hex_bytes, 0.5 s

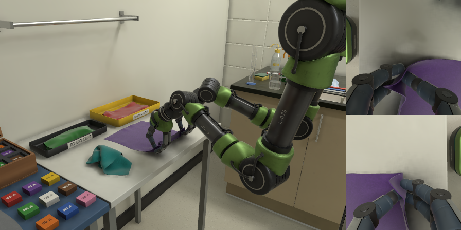R 57 522 1130, -15 98 11, 76 18 -62, 0, tips 0 -4 146, 12 4 146, -12 4 147. L -50 522 975, -15 98 11, -85 -18 49, 0, tips 0 5 143, 12 -7 146, -12 -7 145. Base. Camera 549, 1 37 93, 100 -2 0

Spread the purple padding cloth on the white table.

81390E8276B08157E7FFF8006D48E28008ED8928008EA8A18186FC820950830800FFF8009158AF800701875800718877800800800
